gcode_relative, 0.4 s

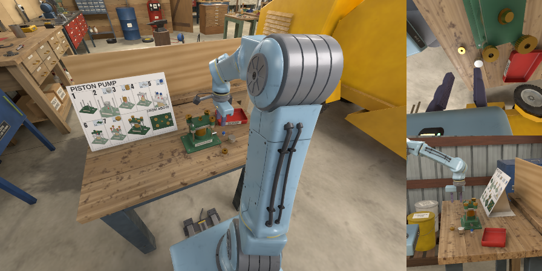R 480 -109 178, 0 -1 -100, 100 -7 0, 38. Base. Camera 16 153 573, 67 -28 -69, -38 -92 0

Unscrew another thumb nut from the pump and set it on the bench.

G91 G1 X28.8 Y0.0 Z9.5 A0.3 B-0.3 C-43.9 S38.4
